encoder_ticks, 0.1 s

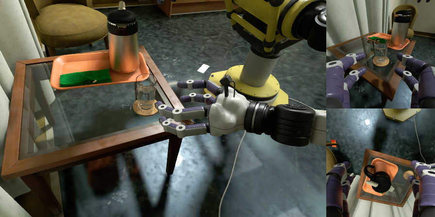R joints 150 11 -96 78 -54 98 136, 728 0 717, 0 0 -100, -37 93 0, 202, tips 29 -117 235, 29 116 235, -29 116 235, -29 -116 235. L joints 95 94 -81 123 -34 24 -156, 744 424 491, 59 -74 -33, -78 -62 -1, 105, tips 29 65 234, 29 -65 235, -29 -65 234, -29 65 234. Torso joints 52. Camera 965 892 960, -26 -67 -70, -95 30 7
3756,2175,951,2939,1429,3165,3599,202,29,-117,235,29,116,235,-29,116,235,-29,-116,235,3134,3119,1128,3447,1664,2323,278,105,29,65,234,29,-65,235,-29,-65,234,-29,65,234,52

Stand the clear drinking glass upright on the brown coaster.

3757,2173,950,2938,1428,3167,3598,202,29,-117,235,29,116,235,-29,116,235,-29,-116,235,3139,3146,1161,3446,1623,2382,342,114,29,71,234,29,-71,235,-29,-70,234,-29,70,234,52
